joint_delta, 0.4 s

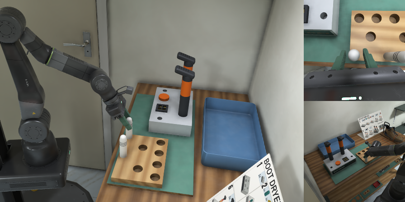R joints -5 4 115 -12 32 21, 454 -57 911, 50 -7 -87, -14 -99 0, 43. Torso joints 300. Base. Camera 394 -1035 1673, 13 82 -55, 99 -12 5

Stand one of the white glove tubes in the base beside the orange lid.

R501510507494483506500 B500500500
